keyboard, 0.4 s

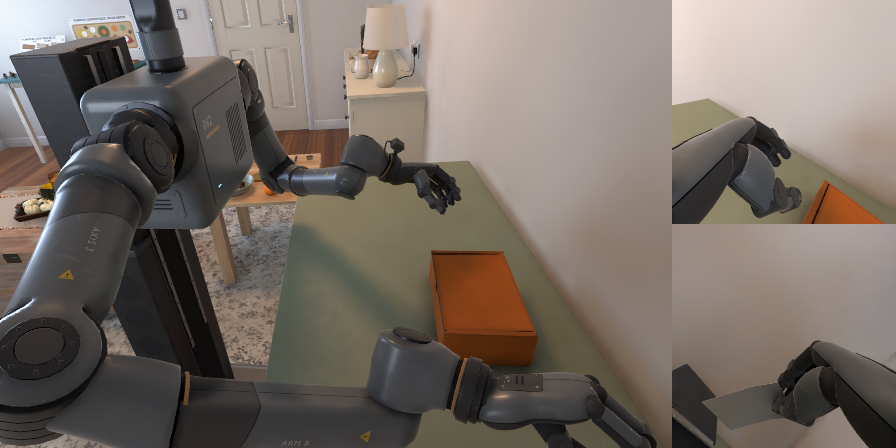R 247 420 202, 59 58 -57, 70 -72 -1, 3, tips 17 37 124, 24 56 125, 6 57 125, -13 57 121. L 219 453 788, 57 66 -49, -66 0 -75, 39, tips 17 -19 124, 26 -74 124, 6 -74 124, -15 -75 121. Base. Camera 1406, -3 53 85, 100 6 0

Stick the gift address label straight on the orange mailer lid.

R> a9 r6 w42 L> d5 f1 s7 i6 e12 z2 thumb 0 1 0 index 0 -1 0 middle 0 -2 0 ring 0 -1 0
